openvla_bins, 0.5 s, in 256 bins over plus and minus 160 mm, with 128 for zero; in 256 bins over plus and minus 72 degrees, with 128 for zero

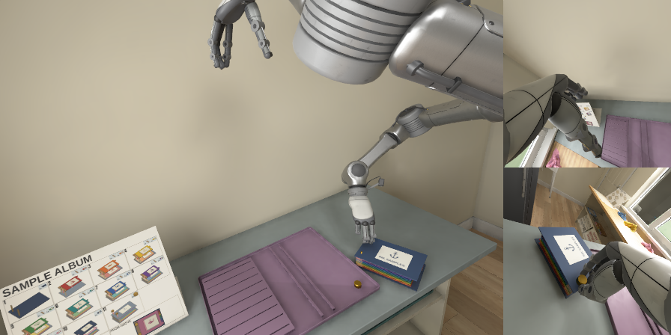R 407 246 867, 18 92 35, -22 39 -90, 12, tips 16 35 134, 25 67 136, 6 60 133, -11 47 60. L -15 -254 565, 18 91 38, 86 4 -51, 104, tips 9 10 133, 25 -112 135, 6 -113 135, -11 -113 131. Base. Camera 690, -18 -91 -38

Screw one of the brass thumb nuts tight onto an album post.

128 128 129 135 165 144 0 128 129 128 128 126 128 128 125 127 128 128 128 128 128 128 128 128 128 255 128 128 128 128 128 128 128 128 128 128 128 128 128 128 128
